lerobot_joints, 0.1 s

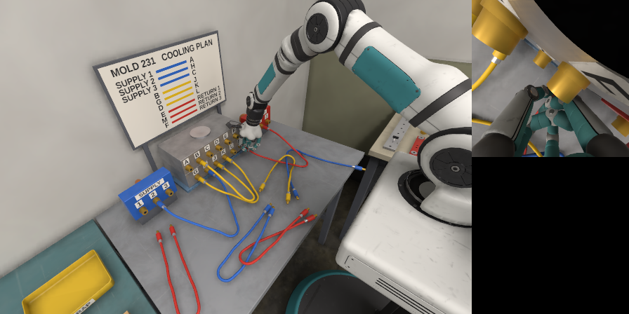R joints 15 57 82 17 32 75, 701 -136 51, 20 10 -97, -23 -96 -15, 16, tips 0 -6 145, -15 4 119, 11 18 151, -6 20 149, 21 7 91. Torso joints 774. Base. Camera 140 459 678, 57 -53 -63, -73 -68 -9
{"j1.pos": 15.4, "j2.pos": 57.3, "j3.pos": 82.2, "j4.pos": 17.0, "j5.pos": 31.8, "j6.pos": 75.1, "grip.pos": 10, "thumb_x.pos": 0.0, "thumb_y.pos": -6.0, "thumb_z.pos": 144.8, "index_x.pos": -14.5, "index_y.pos": 3.8, "index_z.pos": 118.6, "middle_x.pos": 10.5, "middle_y.pos": 17.9, "middle_z.pos": 151.3, "ring_x.pos": -6.2, "ring_y.pos": 19.6, "ring_z.pos": 149.5, "little_x.pos": 20.6, "little_y.pos": 7.4, "little_z.pos": 90.7, "t1.pos": 773.8, "forward.pos": 0.0, "left.pos": 0.0, "turn_left.pos": 0.0}

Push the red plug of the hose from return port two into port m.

{"j1.pos": 15.3, "j2.pos": 58.1, "j3.pos": 80.1, "j4.pos": 17.3, "j5.pos": 31.8, "j6.pos": 74.8, "grip.pos": 0, "thumb_x.pos": 0.0, "thumb_y.pos": 11.6, "thumb_z.pos": 131.9, "index_x.pos": -15.7, "index_y.pos": 5.2, "index_z.pos": 116.7, "middle_x.pos": 0.5, "middle_y.pos": -0.2, "middle_z.pos": 140.7, "ring_x.pos": 0.6, "ring_y.pos": -1.0, "ring_z.pos": 139.0, "little_x.pos": 20.2, "little_y.pos": 6.1, "little_z.pos": 93.7, "t1.pos": 773.8, "forward.pos": -0.1, "left.pos": 0.0, "turn_left.pos": 0.0}
